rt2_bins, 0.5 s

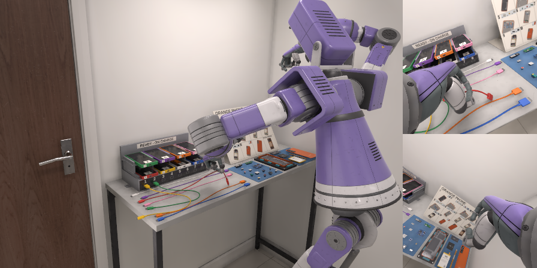R 400 -274 1331, 0 0 -100, 100 0 0, 11, tips 17 28 106, 17 66 108, 6 43 74, -10 40 66. L 386 195 926, -2 -29 -96, -100 2 2, 0, tips 18 -39 106, 19 -51 108, 7 -45 64, -10 -43 57. Base. Camera -479 1000 1428, 74 -61 -27, -63 -77 1

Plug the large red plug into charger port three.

0 128 128 128 128 128 128 224 128 128 128 128 128 128 128 128 128 128 128 128 128 128 128 128 128 128 255 128 128 128 128 128 128 128 128 128 128 128 128 128 128 128
